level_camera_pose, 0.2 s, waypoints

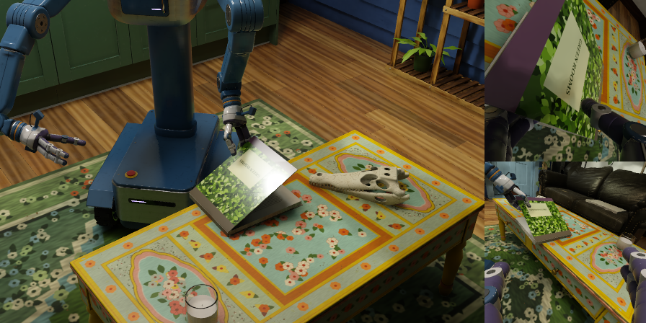R -487 965 1465, 95 28 -17, -9 -26 -96, 126, tips 0 -75 146, 12 74 147, -12 74 147. L -3 1058 1603, 14 69 -71, -58 -52 -63, 36, tips 0 27 146, 12 -26 147, -12 -26 147. Camera 1181, 0 56 83, 100 -1 0
R378741616595528483491474404126t500500500i500500500m500500500 L499764651514569429442448437036t500500500i500500500m500500500

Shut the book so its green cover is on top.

L503771653512569429452441435036t500500499
